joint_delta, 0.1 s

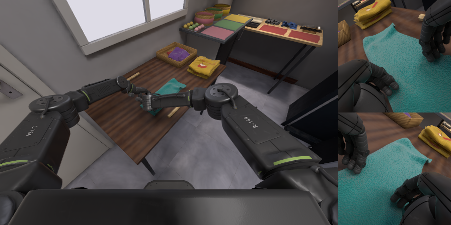R joints 78 -3 -110 70 43 -75 125, 573 75 785, 13 15 -98, 86 -51 3, 48, tips 13 8 104, 18 69 105, 3 70 105, -11 70 102, -23 71 91. L joints 73 33 -95 56 122 -41 -37, 628 151 785, -15 -20 -97, -72 70 -3, 48, tips 13 -9 104, 18 -70 105, 3 -69 105, -11 -70 102, -23 -72 91. Torso joints 679. Base. Head 0 54. Camera 128 2 1339, 59 0 -81, 0 -100 0

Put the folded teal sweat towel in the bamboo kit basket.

R498499499498499501500500t500500500i500500500m500499500r500500500l500500500 L497498501497501500498501t500500500i500499500m500500500r500500500l499501500 B500500500 E501500
